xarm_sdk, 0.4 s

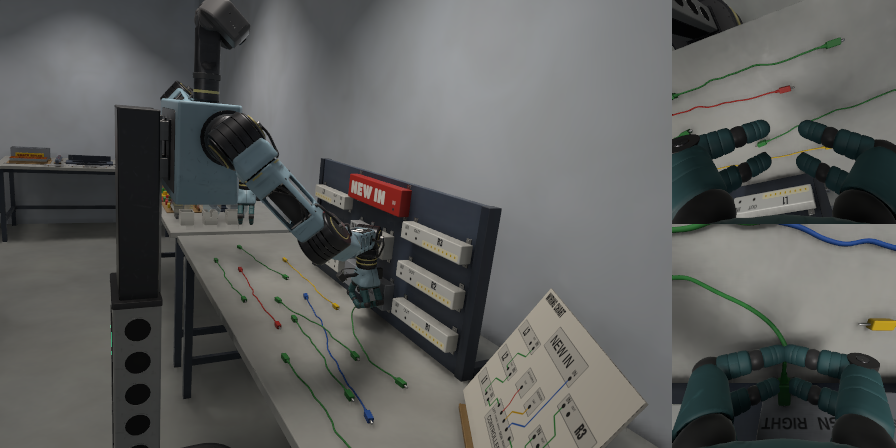R 495 -99 44, 5 0 -100, -2 100 0, 0, tips 19 -4 107, 19 6 108, -19 11 108, -19 -11 108. L 279 408 172, 3 -1 -100, 29 96 0, 23, tips 19 20 109, 19 -20 109, -19 -20 109, -19 20 109. Base. Camera -184 -1214 589, 44 87 -22, 90 -43 9
right.set_servo_cartesian([494.8, -99.1, 44.0, -179.9, 3.0, -179.0])
right.set_gripper_position(0)
right.move_thumb(18.6, -4.4, 107.3)
right.move_index(18.6, 5.6, 107.8)
right.move_middle(-18.6, 11.0, 107.9)
right.move_ring(-18.6, -10.9, 107.9)
left.set_servo_cartesian([279.1, 407.9, 172.1, -179.9, 1.7, 163.3])
left.set_gripper_position(179)
left.move_thumb(18.6, 19.8, 109.0)
left.move_index(18.6, -19.9, 108.8)
left.move_middle(-18.6, -19.9, 108.8)
left.move_ring(-18.6, 19.9, 108.8)
base.move(0.0, 0.0, 0.0)

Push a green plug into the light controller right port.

right.set_servo_cartesian([504.0, -99.3, 44.3, -180.0, 3.1, -179.1])
right.set_gripper_position(2)
right.move_thumb(18.6, 9.2, 93.8)
right.move_index(18.6, -14.6, 85.0)
right.move_middle(-18.6, -9.8, 87.0)
right.move_ring(-18.6, 10.0, 87.0)
left.set_servo_cartesian([280.1, 407.9, 171.7, -179.9, 1.6, 163.3])
left.set_gripper_position(182)
left.move_thumb(18.6, 20.2, 109.1)
left.move_index(18.6, -20.1, 109.0)
left.move_middle(-18.6, -20.1, 109.0)
left.move_ring(-18.6, 20.2, 109.0)
base.move(-0.1, 0.0, 0.0)
